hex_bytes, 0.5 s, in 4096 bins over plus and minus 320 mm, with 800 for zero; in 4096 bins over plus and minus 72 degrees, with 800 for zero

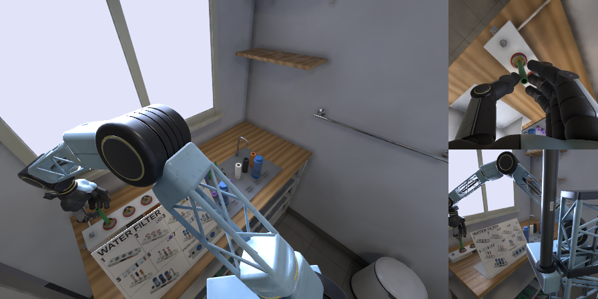R -536 652 385, 0 99 13, -5 -13 99, 13, tips 0 -18 176, 30 16 178, 0 18 178, -30 16 178. Base. Camera 1636, 0 64 77, 100 0 0

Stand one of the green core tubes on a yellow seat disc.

80D7EE868800800800FFF800800800800800800800800800800800800800800800
